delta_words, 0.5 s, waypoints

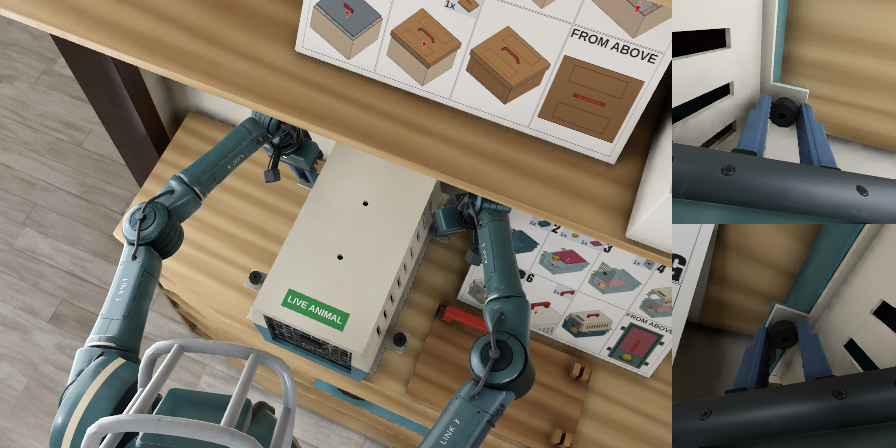R 223 1240 546, -21 96 18, -95 -16 -26, 26. L -63 1240 672, 27 96 -7, -82 27 50, 26. Base. Camera 2248, 0 91 41, 100 0 0

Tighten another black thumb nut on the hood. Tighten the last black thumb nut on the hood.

R down 1 tipaway 7 ccw 36 tipright 7 open 15 L right 1 down 1 away 1 tipnear 11 ccw 37 tipleft 3 open 10 B500500500
